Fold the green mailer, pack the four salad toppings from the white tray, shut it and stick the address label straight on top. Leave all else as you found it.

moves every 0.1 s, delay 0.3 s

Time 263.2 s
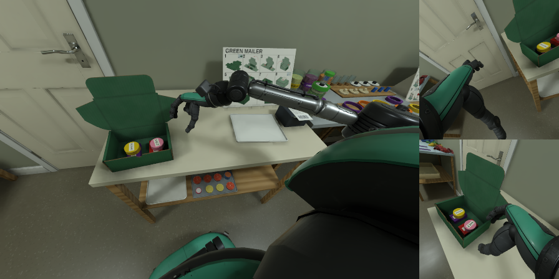C549 R483580340455586478436486576061t515508624i524585626m507585626r490540566l479539560e601548303 L381578271508598520530517406096t516536606i521370607m504370608r487369605l469375583e400572164 E470542

hold
hold
hold
R500500500
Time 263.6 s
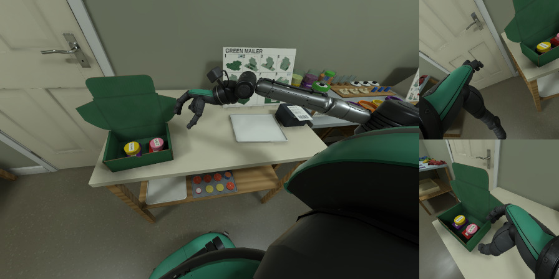C549 R485578341446579471443491582061t515508624i524585626m507585626r490540566l479539560e602546302 L381578271508598520530517406096t516536606i521370607m504370608r487369605l469375583e400571164 E470542

hold
Rt500495500i500507498m500504499r500500501
Rt499480498i499523494m499516497r499502515l500499505
Rt499467492i498532490m498531491r497524541l499506528
Rt501463483i497536483m498538485r496566545l494540544
Rt501474484i498523487m498526488r497585522l489579524
Ri499512491m499514492r500560500l492576497
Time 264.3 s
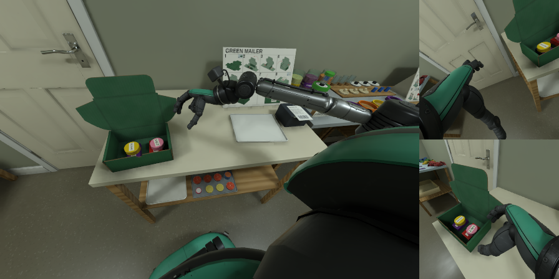C549 R485578342446579471443491582075t514502624i524594624m506590625r490539570l479538561e602546302 L381578271508598520530517406096t516536606i521370607m504370608r487369605l469375583e400571164 E470542

Rt500496495m499506495r502526492
Ri500501499m500504497r501512493
Rl500505495 B500500499
Rl500503497 B503504489
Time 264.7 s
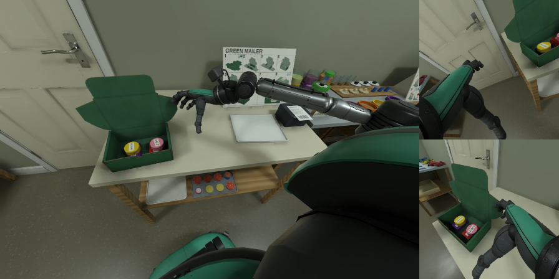C549 R485578342446579471443491582096t515465608i521628608m504627611r486619611l470608599e602546302 L381578271508598520530517406096t516536606i521370607m504370608r487369605l469375583e400571164 E470542

Rl500503496 B508512472
B514519454
B518523444
B519524441
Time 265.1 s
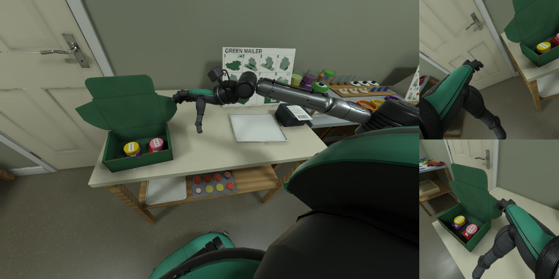C549 R484578342446579471443491582096t515464606i521630607m504630608r487631604l470624585e602546300 L381578271508598520530517406096t516536606i521370607m504370608r487369605l469375583e397572166 E470542

Rl499502497 B516522447
B511516461
B506508480
hold
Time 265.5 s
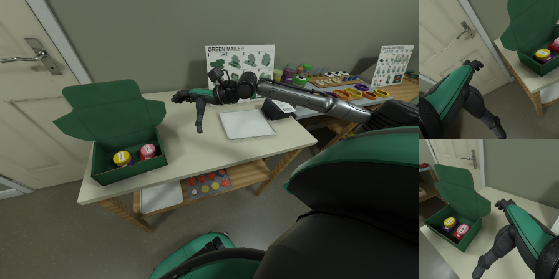C549 R485578342446579471443491582096t515464606i521630607m504630608r487631604l470623586e603546302 L382579271508598520530517406096t516536606i521370607m504370608r487369605l469375583e400571164 E470542

hold
hold
hold
hold
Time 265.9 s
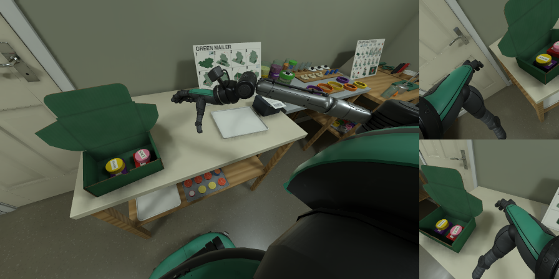C549 R485578342446579471443491582096t515464606i521630607m504630608r487631604l470623586e603546302 L381578271508598520530517406096t516536606i521370607m504370608r487369605l469375583e400571164 E470542

L505501505502500501500
R500500500t500503503i500497503m500497503r500497503l501499502 L513502512504499503500
R499500501499501500500t500502502i500499501m500499501r500495505 L523505522507498506500
R498500502t500508506i500496503m500497501r500494505l501498502 L531507531510498508500
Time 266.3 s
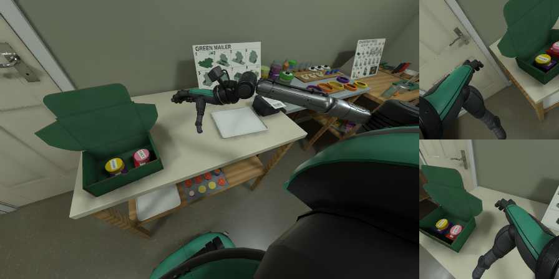C549 R485578342446579471443491582096t515464606i521630607m504630608r487631604l470623586e603546302 L382578271508598520530517406096t516536606i521370607m504370608r487369605l469375583e400572164 E470542

R498500503499501501500t500503503i500497503m500496503r500497503l501497504 L538509539513498511500
R498500503498501501500t500506505i500493506m500493507r500495504 L543509544516497512500
R497500502498501501500t500507506i500493506m500493507r500497502 L546505543519497512500
R497499502498501501500t500505503i500497502m500499500r500496503l500498502 L546500540521496512500
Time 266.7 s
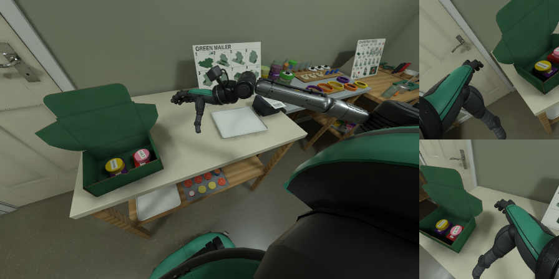C549 R484578342446578470444492582096t515467609i521627609m504628609r487626608l471621588e602547302 L389580279500596529531527409096t516536606i521370607m504370608r487369605l469375583e400573165 E470542

R497499502499501501500t500497498i500499501m500498501l500497502 L545496534523495512500
R497499502499501501500t500501500i500494504m500493505r500493505l500495505 L543491530525495511500
R498500502499502501500t500506504i500489508m500489508r500489507l500495504 L541491527525496511500
R498500502498502500500t500510506i500488508m500488508r500488507l500495504 L541493526524497510500e574529514
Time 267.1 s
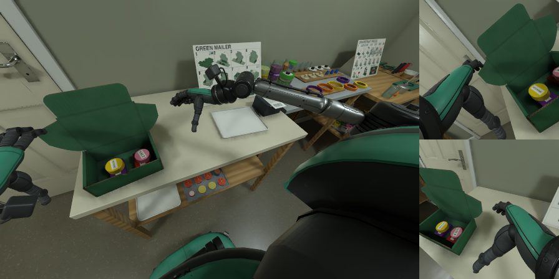C549 R483578343444577469445494583096t515474615i521620615m504622615r487622612l472616593e601549303 L409582300480582554529558424096t516536606i521370607m504370608r487369605l469375583e413593178 E470542

R497500502498501500500t500509505m500495503r500495503l500496503 L539499524520498509500e569518512
R497500502498501501500t500507504i500492503m500495503r500496503l500494504 L536507523516499508500e553510511
R497500502t500506504i500493503m500494502r500496502l500493504 L528518520510500505500e525504510
R497500502499501501500t500506503m500492502r500493501l500495503 L519527516e498502509
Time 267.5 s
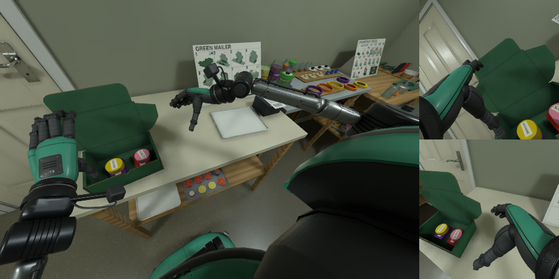C549 R482578344443576468447495585096t515480619i521610622m504611623r488610620l472610599e599550304 L425578312466555576523584450096t516536606i521370607m504370608r487369604l469375583e442605184 E470542

R496499502498501501500t500510503r500494500l500496502 L506532512499500500500e480500507
R496500502t500508502i500494500m500494500r500494500l500495503 L499535509494500498500e480499505
R497500502498502500500t500509501r500495500 L496532507492500497500
R498500502t500507500i500494500m500494500r500492500 L497527505492500496500
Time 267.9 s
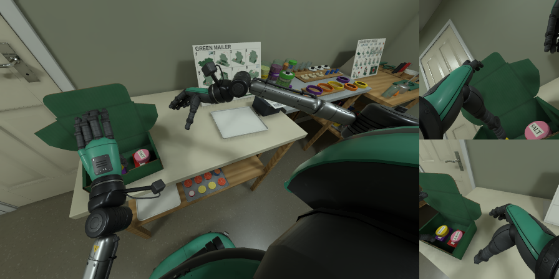C549 R481578345441574468448496585096t515486623i521603625m504605625r488605622l472603603e598551304 L434584319462543582519590461096t516536606i521370607m504370608r487369604l469375583e447607187 E470542

R498500502499501501500t500504500i500495500m500495500r500495500l501497501 L497521504493500497500
R497500502499501501500t500505500i500495500m500493500r500495500l501494502 L498516503494500497500
R496500502498501501500t500504500i500495500r500495500l500492503 L498511502496500498500
R496500504498501501500t500506500i500495500m500494500r500495500l500492502 L499509501497500498500
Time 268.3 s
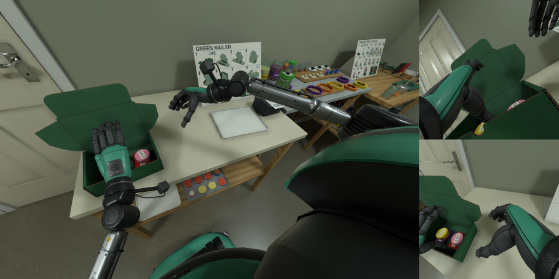C549 R479578346440573467450498586084t515498625i521596625m504598625r488597621l472598606e597552305 L434597322464552578522586453096t516536606i521370607m504370608r487369604l469375583e443606190 E470542

R493503507i500495500m500495500r500495500 L499506500498500499500
R488505511499501500500t500504500i500495500m500495500r500495500
R484507514t500504500i500496500m500495500r500495500 L500500500
R483508515t500501500i500499500m500499500r500497500 L500500500
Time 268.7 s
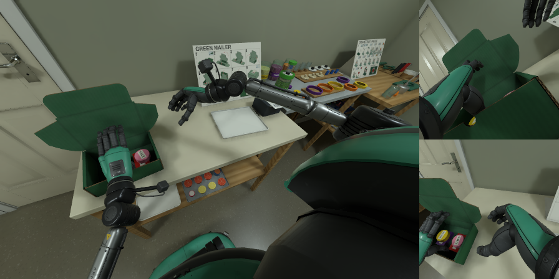C549 R478578347439571466451499587072t515503625i521590625m504591625r488591621l472590609e596554306 L434603323466558574525581447096t515536607i521370607m504370608r487369604l469375583e443607191 E470542

R486508513t500509500i500495500m500497500
R490505510t500501500i500499500m500499500 Lt499501500
R495503505t500506500i500496500m500497500
Rt500498500i500502500m499500500 Lt500501499
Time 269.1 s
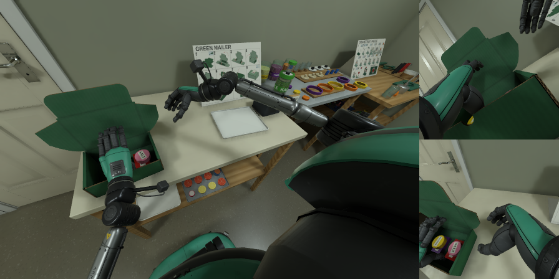C549 R471582353438571465451500587063t515508625i521585625m504585625r488585621l473587609e587560310 L434604323466559573525581446096t515536606i521370607m504370608r487369604l469375583e443607191 E470542

Rt500498500 Lt499501499
Rm500501500
Lt500501500
Lt499501500
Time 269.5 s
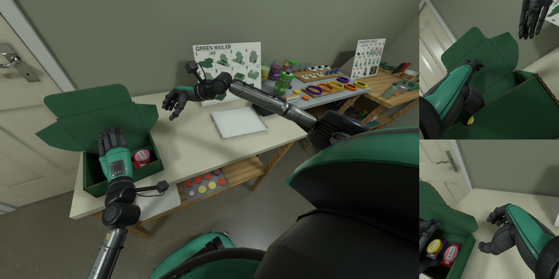C549 R469583355438571466451500587056t515512625i521583625m504584625r488585621l473587609e585561311 L434604323466559573525581447096t515536606i521370607m504370608r487369604l469375583e443607191 E470542

hold
L501499500t500500499
Lt502500500
Lt501499500
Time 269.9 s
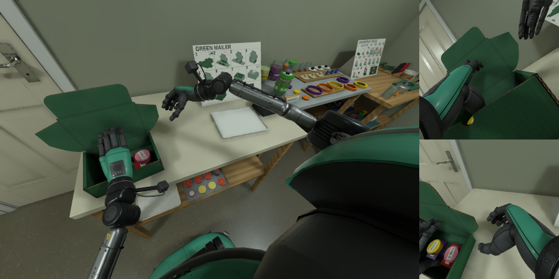C549 R469583355438571466451500587060t515510625i521584625m504584625r488585621l473587609e585561311 L434604323466559573525581447096t514537606i521370607m504370608r487369604l469375583e443607191 E470542

Lt501499500
hold
L500500500
L500501500
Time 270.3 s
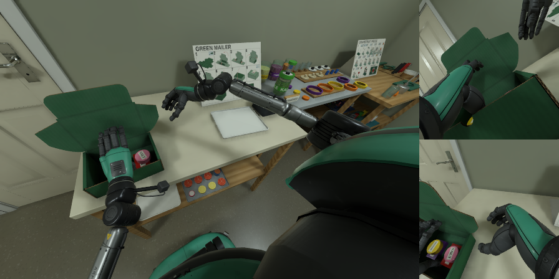C549 R469583355438571466451500587060t515510625i521584625m504584625r488585621l473587609e585561311 L434604323466559573525581447096t514537606i521370607m504370608r487369604l469375583e443607191 E470542

L500502500
L500503500
L500503500
L500503500
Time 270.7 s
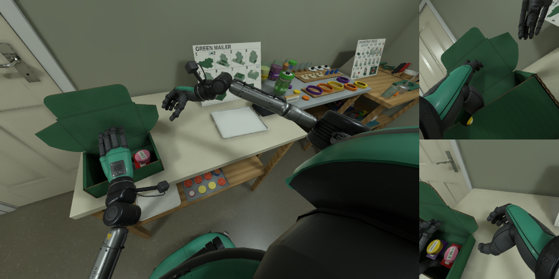C549 R469583355438571466451500587060t515510625i521584625m504584625r488585621l473587609e585561311 L434604323466559573525581447096t515536606i521370607m504370608r487369604l469375583e443607191 E470542

L500503500
Lt501501500
hold
Lt501502500
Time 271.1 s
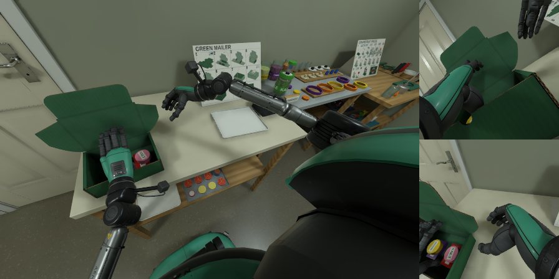C549 R469583355438571466451500587060t515510625i521584625m504584625r488585621l473587609e585561311 L434605324467559573525580446096t514535606i521370607m504370608r487369604l469375583e443607191 E470542

hold
R498500499
R494499496 Lt500502499
R490498492
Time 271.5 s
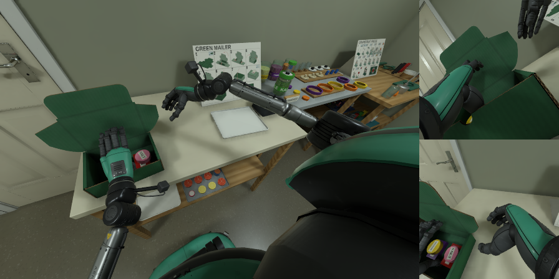C549 R469583355438571466451500587060t515510625i521584625m504584625r488585621l473587609e585561311 L434605324467560573525580446096t515535607i521370607m504370608r487369604l469375583e443607191 E470542

R485498487 Lt499502498
R485498481 Lt500502498
R488498475
R494499472 Lt499502498
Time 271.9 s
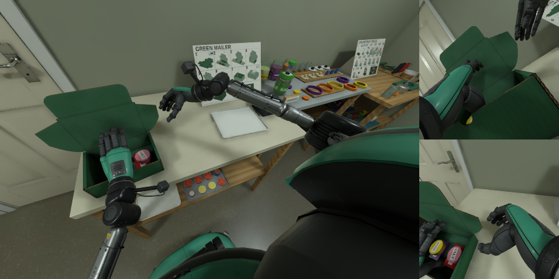C549 R466582353438571466451500587060t515510625i521584625m504584625r488585621l473587609e584562311 L434605324467560573525580446096t514536607i521370607m504370608r487369604l469375583e443607191 E470542

R498499471
R497499471
R492499471500500501500
R485499473i501496500 Lt500503497
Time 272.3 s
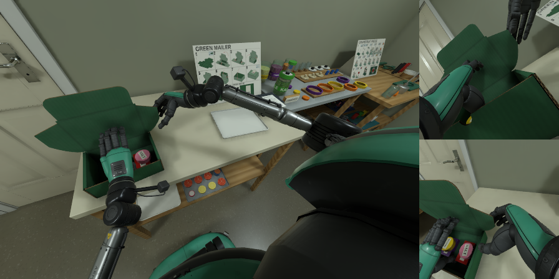C549 R462582343438571466452500587060t515510625i521585625m504585626r488585621l473587609e583563311 L434605324467560573526580446096t514536607i521370607m504370608r487369604l469375583e443607191 E470542

R477499477e482510505 Lm501499500
R473499484i502495501 Lt502503497
R474500489i503494501
R480500494i503495500 Lt503504497
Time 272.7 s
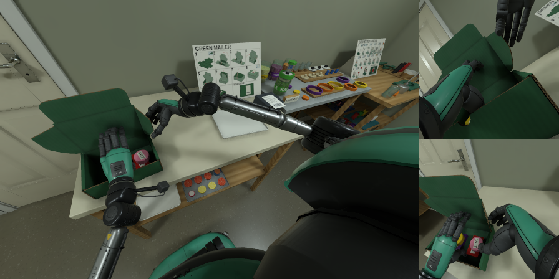C549 R458582332438571467452500588062t515510625i519588625m504585626r488585621l473587609e583565310 L434605323466559573525580446096t511535607i521370607m503370608r487369604l469375583e443607191 E470542

R487500499 Lt505504497
R498500501
R509500502i501502500 Lt504504496
R522498503i500503500 Lt505504496
